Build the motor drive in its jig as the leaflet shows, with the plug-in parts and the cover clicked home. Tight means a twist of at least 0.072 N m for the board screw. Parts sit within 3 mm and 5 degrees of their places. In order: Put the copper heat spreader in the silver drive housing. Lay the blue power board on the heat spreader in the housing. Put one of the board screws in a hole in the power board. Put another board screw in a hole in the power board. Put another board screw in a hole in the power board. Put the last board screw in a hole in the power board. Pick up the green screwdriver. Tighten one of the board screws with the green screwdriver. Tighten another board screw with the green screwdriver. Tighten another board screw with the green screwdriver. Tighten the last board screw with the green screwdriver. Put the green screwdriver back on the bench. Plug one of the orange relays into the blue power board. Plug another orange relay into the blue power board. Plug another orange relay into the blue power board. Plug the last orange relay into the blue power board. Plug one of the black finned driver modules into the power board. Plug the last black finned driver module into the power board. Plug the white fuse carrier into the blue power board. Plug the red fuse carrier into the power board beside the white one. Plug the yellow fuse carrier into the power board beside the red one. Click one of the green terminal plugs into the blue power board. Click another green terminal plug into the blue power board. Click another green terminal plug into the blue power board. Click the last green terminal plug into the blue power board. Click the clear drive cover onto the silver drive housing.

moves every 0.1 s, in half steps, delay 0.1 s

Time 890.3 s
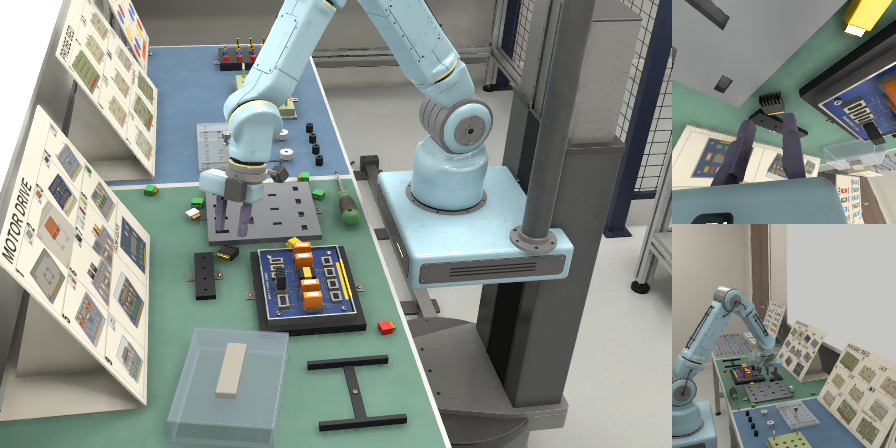C533 R466703553488596475591501459033e514596604

R498532496
R498530494
R496524495
hold
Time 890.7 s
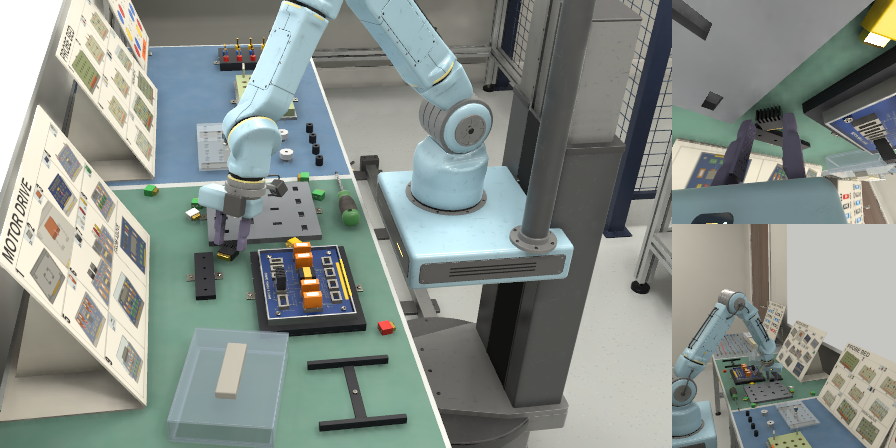C533 R466710552488596475591501459033e510600601

R498502501
R498500501
R498502501500500500467
R500500500
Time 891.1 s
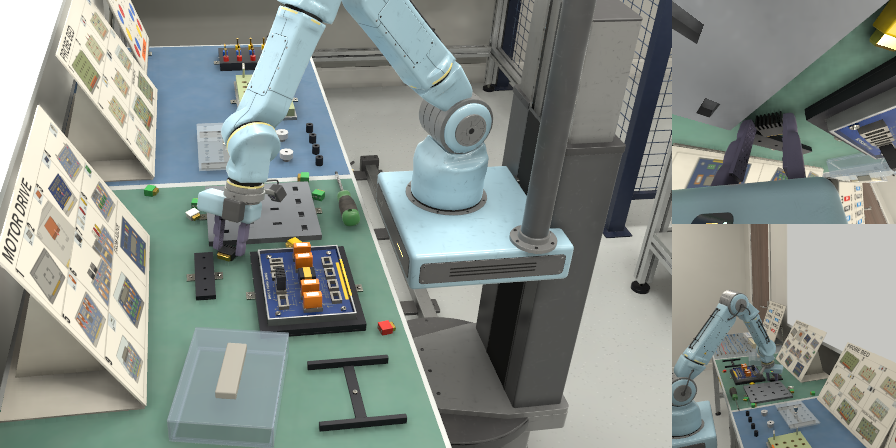C533 R465712552488596475591501459033e509601601

hold
hold
hold
hold
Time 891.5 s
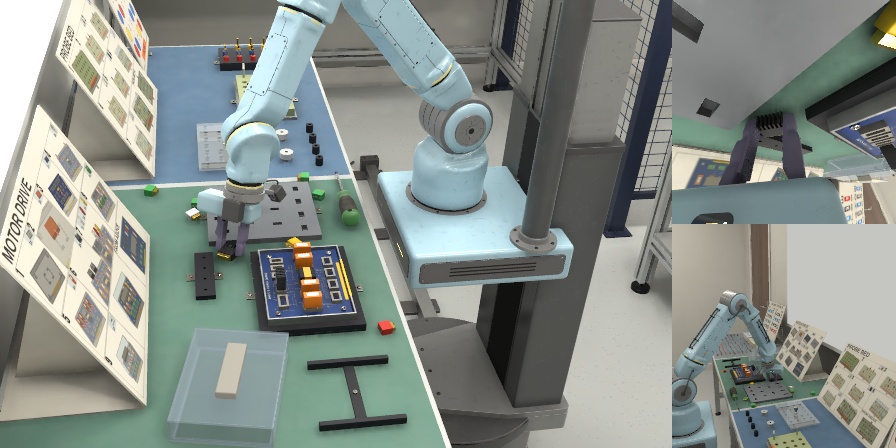C533 R465712552488596475591501459027e509601601

R500492500
R500484500
R500474504500494500500
R499470509500486500500
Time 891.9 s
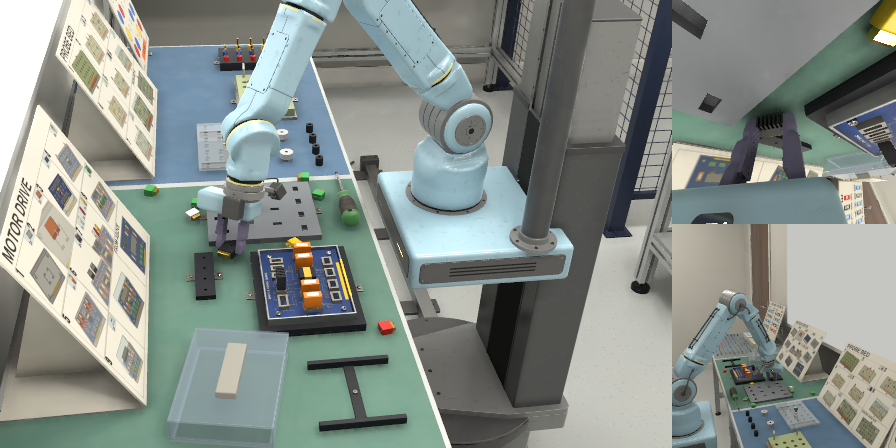C533 R465710552488596475591501459027e510600601

R499478520500468500500
R499490529500448500500
R499496539499434498500
R499496546499424498500
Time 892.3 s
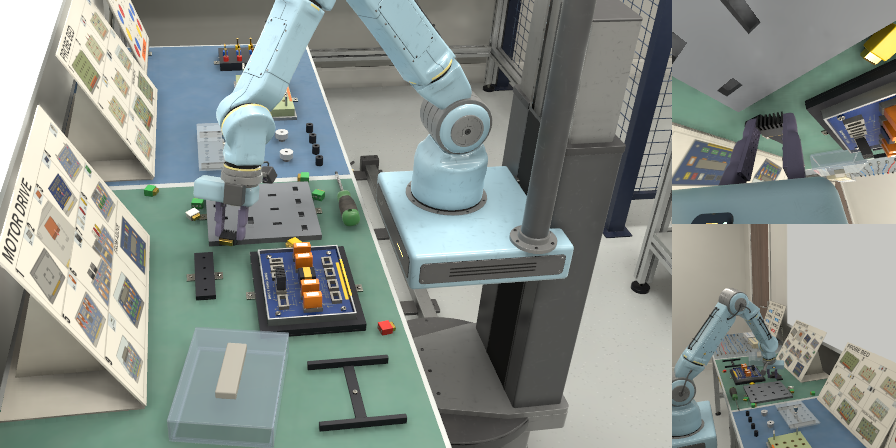C533 R465706556494596474598501481027e508599610

R499496550499420498500
R501498549500420500500
R500498548500424500500
R499498546499430498500
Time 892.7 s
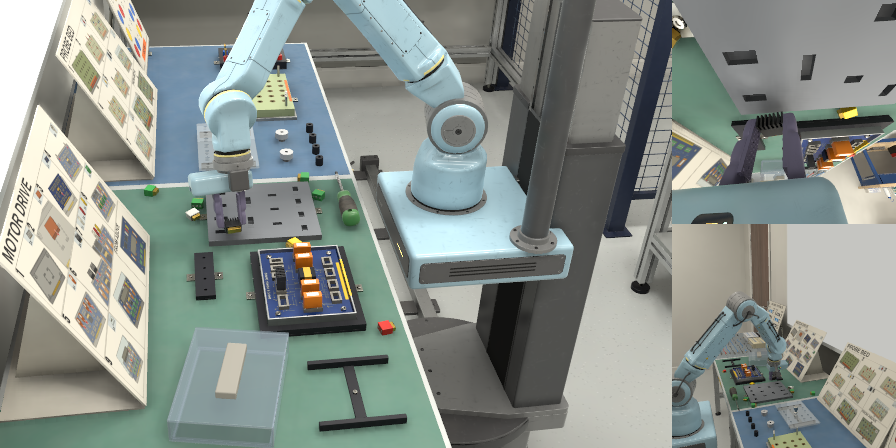C533 R465705566510596475592500539027e501602624

R497500536499446498500
R500504522500464500500
R502510510500482500500
R500514504500494500500
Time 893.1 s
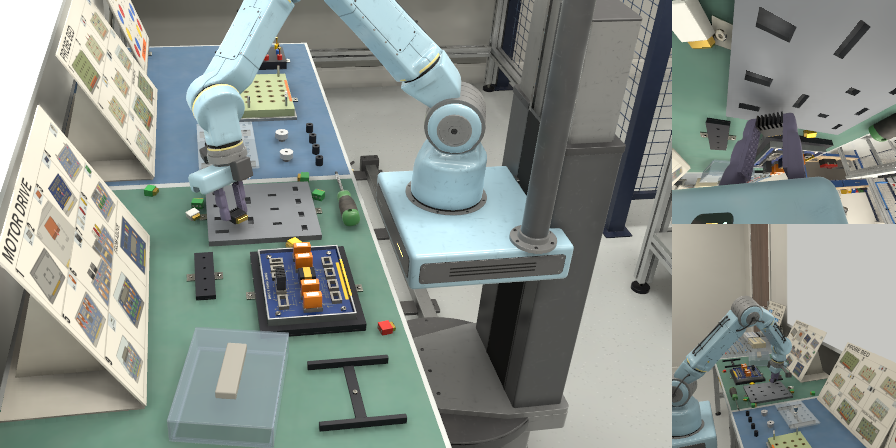C533 R465705574520596482568500573027e497606631

R498516501
R499512498
R502510499
R502510499
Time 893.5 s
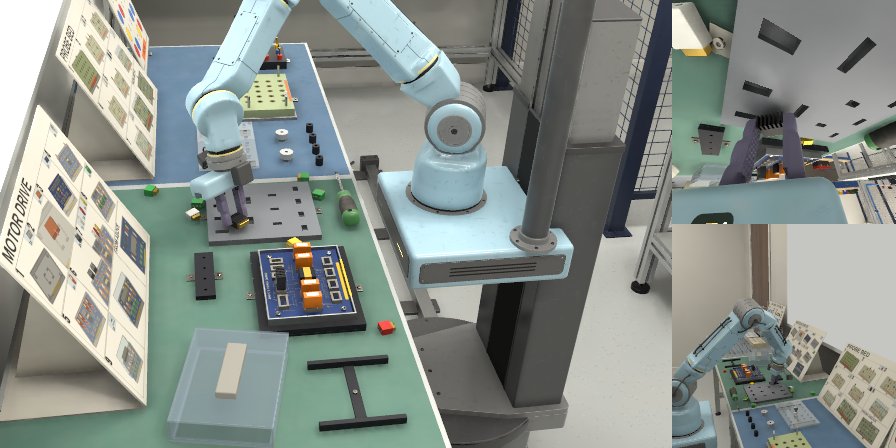C533 R465708574521596482566500575027e496607631

R500508500
hold
hold
hold
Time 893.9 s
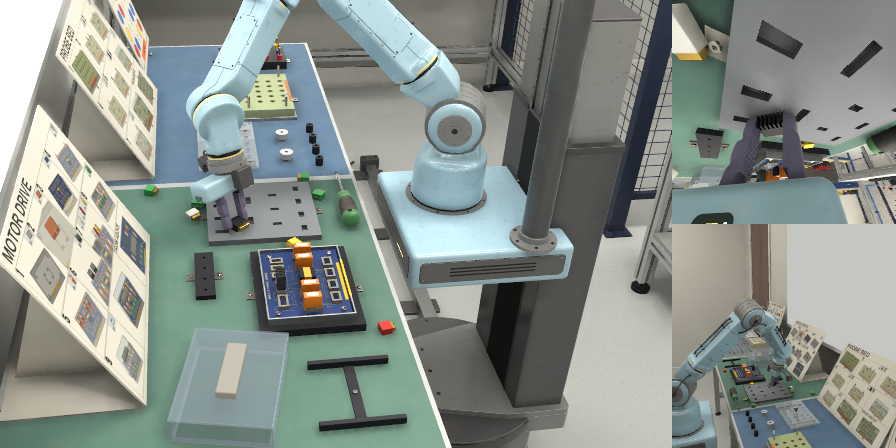C533 R465709574520596482566500575027e495608631

R500500500500500500510
R500500500500500500506
hold
hold
hold
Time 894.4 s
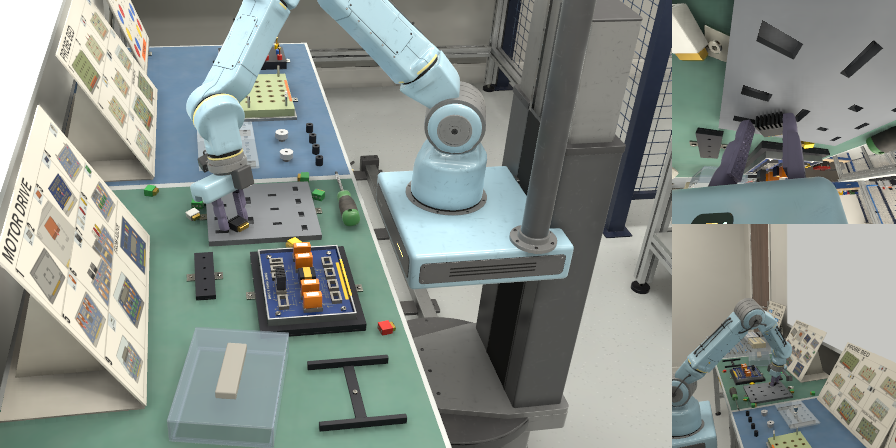C533 R465709574520596482566500575033e495608631

hold
R501496502
R502494504497500497500
R498494505488500486500
R494496507479500474500
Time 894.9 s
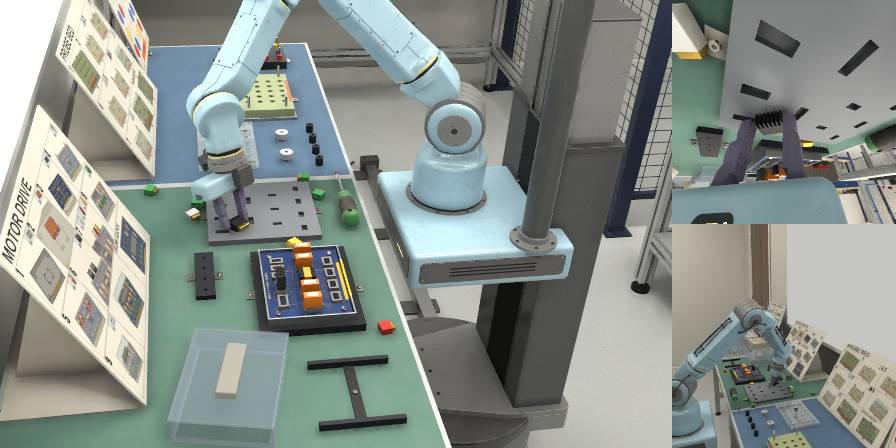C533 R465709575521596481566500575033e495608632

R491496510473500470500
R494498507473500470500
R495504504483500479500
R498508501
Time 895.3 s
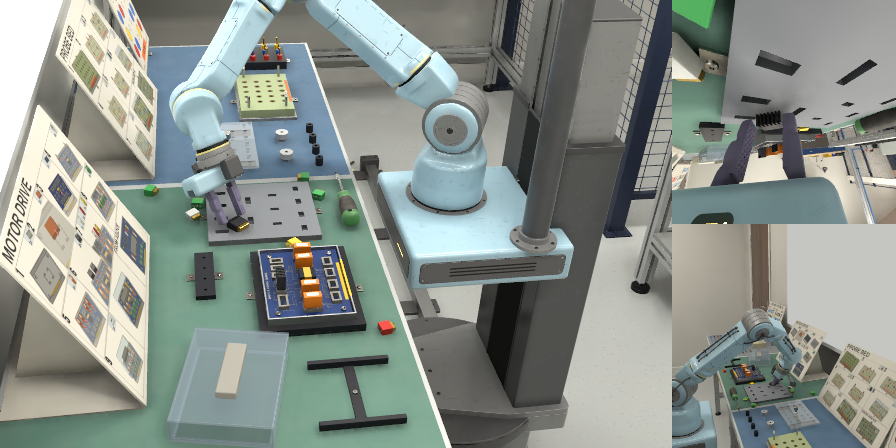C533 R464708576540584464566500575033e488618645

R502504499499500498500
hold
hold
hold
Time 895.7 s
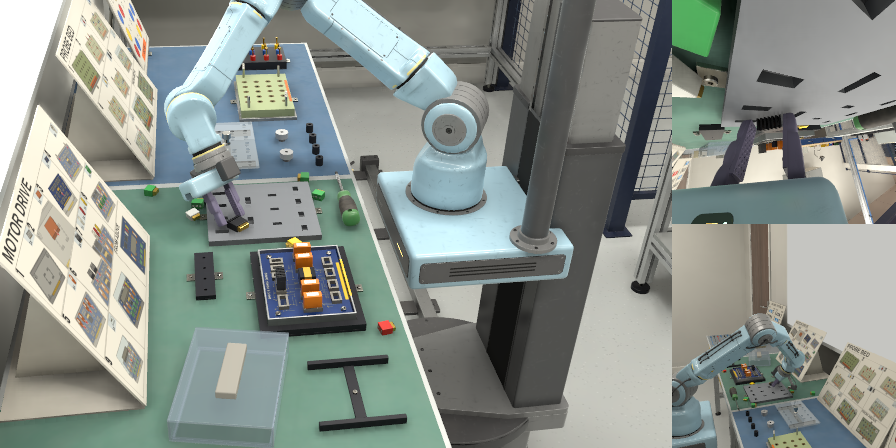C533 R464709576543582462566500575033e486621646

hold
R498500501
R497500499500502500500
hold
R499502498
hold
